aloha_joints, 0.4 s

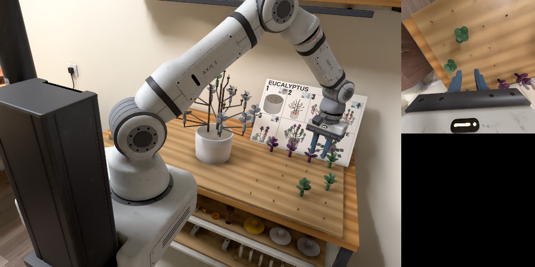R joints 41 45 87 0 49 -24, 518 -399 995, -1 1 -100, 30 96 0, 29. Torso joints 613. Base. Camera -368 -353 1466, 80 36 -48, 44 -90 5
[0.715, 0.787, 1.518, -0.004, 0.848, -0.412, 0.26, 0.613, 0.000, 0.000, 0.000]

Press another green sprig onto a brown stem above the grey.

[0.796, 0.909, 1.381, -0.010, 0.858, -0.442, 0.26, 0.613, 0.000, 0.000, 0.000]
